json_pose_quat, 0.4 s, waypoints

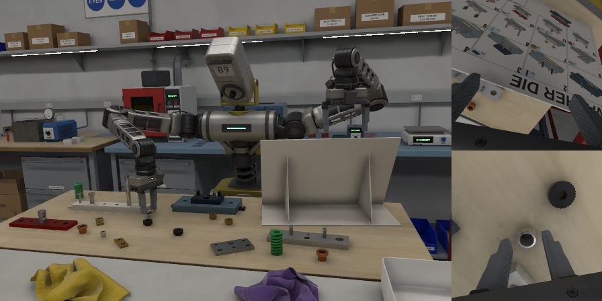R 423 -240 35, 0 0 -100, 94 -34 0, 37. L 335 395 294, 0 0 -100, -33 95 0, 110. Base. Camera 1572 344 467, -95 -25 -19, -25 97 -4
{"right": {"position": [0.423, -0.240, 0.035], "rotation": [0.000, -0.818, -0.575, -0.001], "gripper": 0.037}, "left": {"position": [0.335, 0.395, 0.294], "rotation": [0.001, -0.166, 0.986, 0.002], "gripper": 0.110}, "base": [0.000, 0.000, 0.000]}

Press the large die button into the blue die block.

{"right": {"position": [0.423, -0.240, 0.026], "gripper": 0.000}}
